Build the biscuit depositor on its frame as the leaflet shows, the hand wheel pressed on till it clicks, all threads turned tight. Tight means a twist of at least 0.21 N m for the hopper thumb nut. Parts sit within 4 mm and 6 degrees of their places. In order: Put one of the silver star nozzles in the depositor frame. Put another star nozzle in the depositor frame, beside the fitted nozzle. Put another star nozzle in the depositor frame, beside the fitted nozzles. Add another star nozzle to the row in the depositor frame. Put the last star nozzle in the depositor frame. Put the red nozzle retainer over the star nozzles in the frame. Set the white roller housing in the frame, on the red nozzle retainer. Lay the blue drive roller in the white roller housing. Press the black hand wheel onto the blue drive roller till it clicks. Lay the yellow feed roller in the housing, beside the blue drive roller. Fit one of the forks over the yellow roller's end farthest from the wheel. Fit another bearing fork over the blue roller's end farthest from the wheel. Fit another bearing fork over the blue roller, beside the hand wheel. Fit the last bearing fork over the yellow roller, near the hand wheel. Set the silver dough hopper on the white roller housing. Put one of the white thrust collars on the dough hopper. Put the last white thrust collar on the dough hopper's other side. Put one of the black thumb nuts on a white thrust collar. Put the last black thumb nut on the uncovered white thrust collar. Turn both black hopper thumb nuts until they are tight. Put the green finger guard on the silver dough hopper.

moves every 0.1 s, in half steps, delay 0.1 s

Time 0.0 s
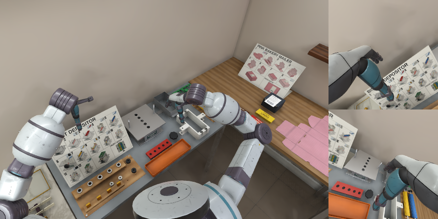C547 R524733461500600500443500582119t521486652i530630654m506630655e637739431 L398712426500600500557499418119t522514652i530370654m506370654e372709310

hold
Li499500500m500502500
Li497500500m500524498
Li495500500m500554482
Li493500499m502566454
Lm503546449
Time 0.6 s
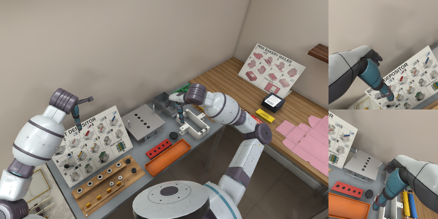C547 R524733461500600500443500582119t521486652i530630654m506630655e637739431 L398712426500600500557499418101t521514652i526371653m506413643e372709310

Lm502519465
Lm501505486
Lm500502492
Li500501500m500500494
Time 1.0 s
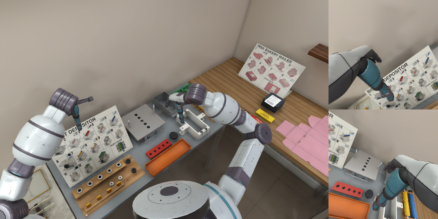C547 R524733461500600500443500582119t521486652i530630654m506630655e637739431 L398712426500600500557500418083t522514652i522374654m508445599e372709310

Lt500497501i500504501
L500502500t500493501i500506500
Lt500490501i499506499
Lt500489501i500507499
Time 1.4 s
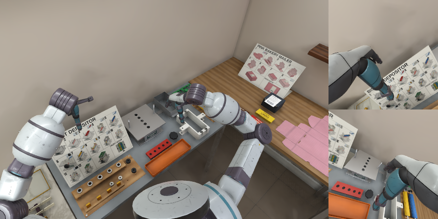C547 R524733461500600500443500582119t521486652i530630654m506630655e637739431 L398713426500600500557499418074t522508653i522382656m508445593e372710310

Lt500490500i500508499
Lt500490500i500509500
Lt500489500i500510496
Lt500491499i501510490
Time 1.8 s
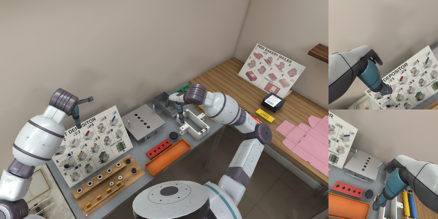C547 R524733461500600500443500582119t521486652i530630654m506630655e637739431 L398713426500600500557499418055t522495653i522393655m508445593e372710310

Lt500490493i502510485
Lt501490486i502509485
Lt502490483i502508491
Lt502494487i501503496 B500499500
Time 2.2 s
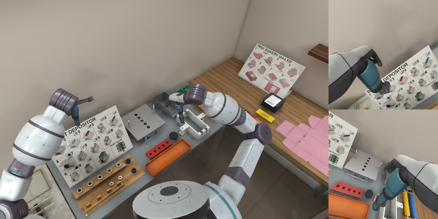C547 R524733461500600500443500582119t521486652i530630654m506630655e637739431 L398713426500600500557499418036t522482647i524407639m508445593e372709310

Lt501495493i501503499 B500496501
Lt500496497i500503500 B500492502
B500488502
Lt500498500 B499485503
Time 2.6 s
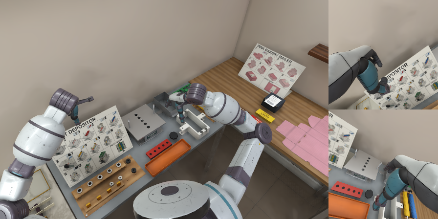C547 R525733462501600500443500582119t521486652i530630654m506630655e639739433 L399713427501600500557499418024t524474633i525413635m508445593e375710311

Lt500497500 B499481504
Lt500498500i500502499m500500499 B500478505
Lt500499500i500500499m500501500 B500476505
Lt500499500i500499500 B499473505
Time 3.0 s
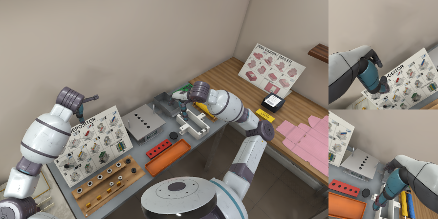C547 R530733465501600500442500581119t521486652i530630654m506630655e643739438 L404713429500600500558500418021t524471633i525414635m508445593e380710313

Li500499501 B499470506
B499468507
Lm500499500 B499466507
B499464507
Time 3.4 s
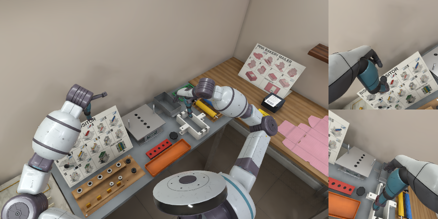C547 R537733472501600500440500580119t521486652i530630654m506630655e650739446 L412713434500600500559500419020t524470633i525413635m508446593e390710317

B500463507
B500462508
B499461508
B499461508
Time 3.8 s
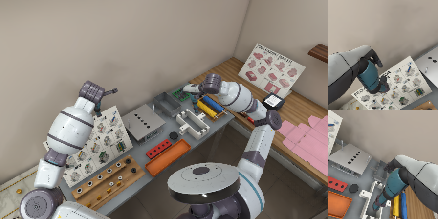C547 R547733482500600500438500579119t521486652i530630654m506630655e662739461 L423713441500600500561499421020t524470633i525413636m508445593e406710324

B499461508
B499461508
B499461508
B500462508
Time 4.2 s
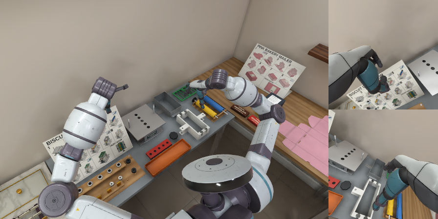C547 R555733490500600500437500577119t521486652i530630654m506630655e670739470 L432713446500600500563500422020t524470633i525413636m508445593e415710328

B500464507
B499466507
B499467507
B499469507
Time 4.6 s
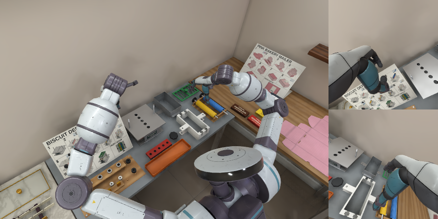C547 R564733500500600500435500576119t521486652i530630654m506630655e679739481 L441713453500600500565499424020t524470633i525413636m508445593e428710335

B499472506
B500475505
B500477504
B500480504
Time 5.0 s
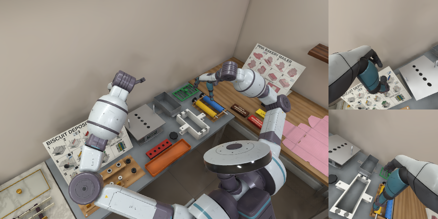C547 R570733507500600500434500575119t521486652i530630654m506630655e685739491 L449713458500600500566500425020t524470633i525413636m508445593e437709339

B499484503
B499487503
B500490502
B500494501
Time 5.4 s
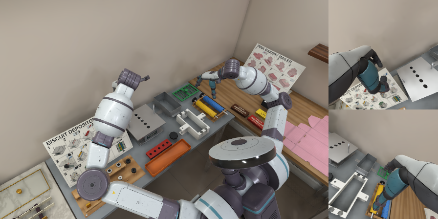C547 R574733511500600500433500574119t521486652i530630654m506630655e690739497 L454713461500600500567500426020t524470633i525413636m508445593e443709343

hold
hold
hold
hold
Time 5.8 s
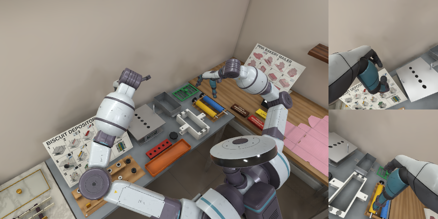C547 R575733512500600500433500574119t521486652i530630654m506630655e690739497 L454713461500600500567499426020t524470633i525413636m508445593e444709343

hold
hold
R500498500 L500498500
R500490498e496498503 L500490498e499506508
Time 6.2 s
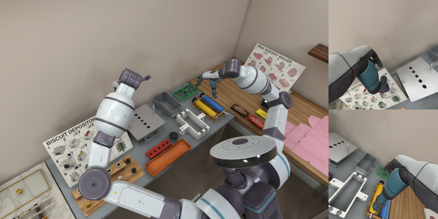C547 R575733512500600500433500574119t521486652i530630654m506630655e690739497 L454713461500600500567499426020t524470633i525413636m508445593e444710343

R500480498e492494503 L500480498e498510516
R500472500e492486501 L502472500e502502518
R502466500e492478501 L502464500e502492516
R502456500e490472501 L502458500e504486518
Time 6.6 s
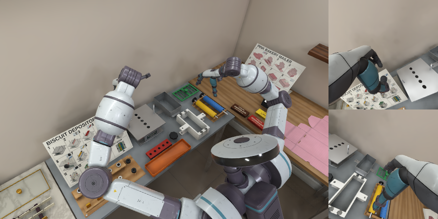C547 R575729512500600500433500574119t521486652i530630654m506630655e689737498 L454708461501600500567500426020t524470633i525413636m508445593e444710345

R500446500e490464501 L502448500e506476515
R500446500502500500500e488462502 L500448500e506472515
R500450500e492462501 L500450500e506468511
R500454500e494462499 L500452500500500502500e507468509
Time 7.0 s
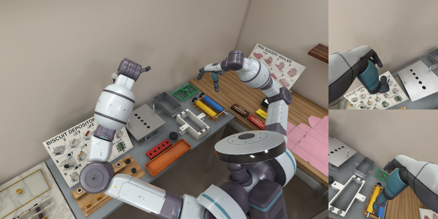C547 R575717511500600500433500574119t521486652i530630654m506630655e686728498 L454696461501600500567500426020t524470633i525413636m508445593e446704350

R500452500e494460499 L500450500e507468509
R500452500e496458499 L500452500e507466507
R500454500e498458498 L500454500e507464505
R500458498e500462498 L500458500e507468505
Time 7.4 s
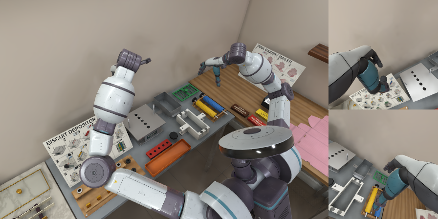C547 R575706512500600500433500574119t521486652i530630654m506630655e685719498 L454686461500600500567500426020t524470633i525413636m508445593e447696351

R500464498e500466498 L502464500e505472505
R500458500e500464498 L502460500e507470505
R500460502500500502500e499466496 L500460500e506468503
R502458500e501462496 L500456498e506464503
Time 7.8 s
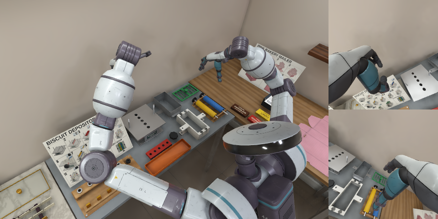C547 R575699511500600500433500574119t521486652i530630654m506630655e685713498 L455678461500600500567500426020t524470633i525413636m508445593e448691352

R502462498e501464496 L500462498e506468501
R500462498e499462496 L502462500e506470501
R500460500e501458494 L502460500e508466501
R500454500e501454494 L500452500502500502500e510460501
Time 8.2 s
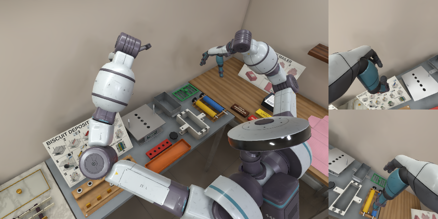C547 R575690511499600501433499574119t521486652i530630654m506630655e685705497 L455669461500600500567500426020t524470633i525413636m508445593e449684353

R502452500e503450492 L500452500e510458499
R502452498502500500500e505448491 L502452498e512456498
R502456498e507452491 L502456498e512460500
R500462500e507458491 L502462498e512464498
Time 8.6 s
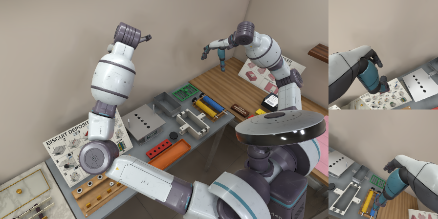C547 R576680511499600501433499574119t521486652i530630654m506630655e686695495 L455659461499600501567501426020t524470633i525413636m508445593e452675353

R500462502e505460489 L500464500e514466498
R500456500e506454487 L500456502e518460500
R500458500e508452485 L500458502e520460499
R500466500e508456485 L500466500e522466497
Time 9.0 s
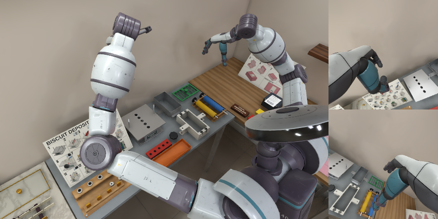C547 R576670511500600501433499574119t521486652i530630654m506630655e687682492 L455649461499600501567502426020t524470633i525413636m508445593e456665353

R500472500e510458483 L498474500e524470495
R498480502500500500500e511460480 L496482503498500498500e525472495
R497492505498500498500e506476487 L495496505e520490501
R497504505 L497508506e511510509
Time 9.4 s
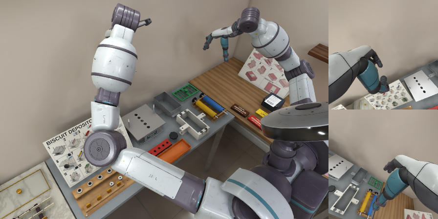C547 R576664511500600501433499574119t521486652i530630654m506630655e688676489 L455644460500600501567501426020t524470633i525413636m508445593e460660352

R497510505 L495514507e503516510
L499500504500500500500
L502490498
hold
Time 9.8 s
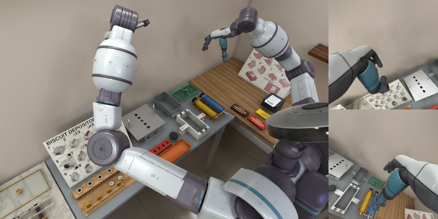C547 R575666512501600500433501574119t521486652i530630654m506630655e688675489 L454646462501600500567499426020t524470633i525413636m508445593e462662353

hold
hold
L498502500
L494510499498502498500
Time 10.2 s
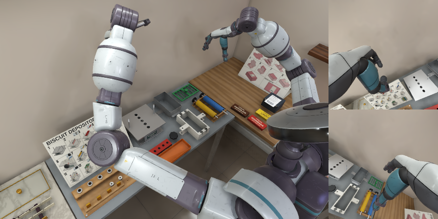C547 R575665512500600500433500574119t521486652i530630654m506630655e688675488 L454645461501600500567499426020t524470633i525413636m508445593e462662353

L489516495498506498500
L485522492497508496500e495522495
L482532488497510496500e495530493
L478542487495512495500e492536489
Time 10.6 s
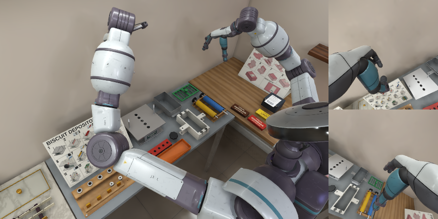C547 R575666512500600500433500574119t521486652i530630654m506630655e688675489 L452650460503600498563497423020t524470633i525413636m508445593e461667352

L474546485495514495500e492538487
L471558482495516495500e492548485
L469562480495516495500e493550481
L466568474495518493500e495552476
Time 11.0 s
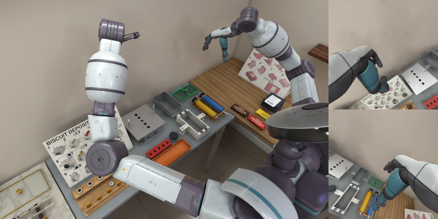C547 R575666512500600500433500574119t521486652i530630654m506630655e688675489 L447660457505600494556492417020t524470633i525413636m508445593e459674349

L462576471495520493500e495558475
L461580467497520492500e496562470
L461586463497522492500e498566468
L458588457497522492500e499566464
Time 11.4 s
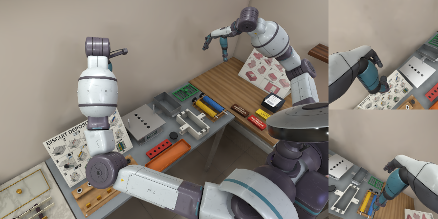C547 R575665512500600500433500574119t521486652i530630654m506630655e688675489 L440676451509599490542487410020t524470633i525413636m508445593e458686344

L457594453499522492500e501568460
L457596451499522492500e502568455
L458596445501524494500e504566453
L460600441501524496500e507568451
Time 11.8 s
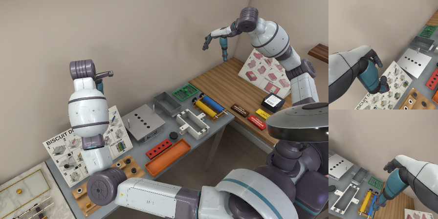C547 R575665512500600500433500574119t521486652i530630654m506630655e688675489 L430696441513598487526484405020t524470633i525413636m508445593e458701335

L459600437503522495500e509564446
L461598433503520495500e513560444
L462598428504520497500e514558444
L464596426506520499500e516556441
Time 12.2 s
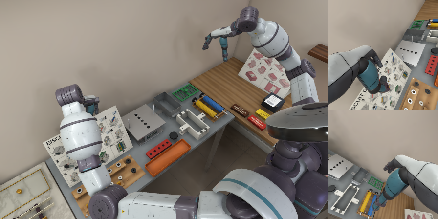C547 R575665512500600500433500574119t521486652i530630654m506630655e688675489 L422717428514598487509486401020t524470633i525413636m508445593e460715323

L468596426506520499500e516552441
L469590423504518499500e516546441
L471584423504516501500e518542443
L473580423506516503500e520538441
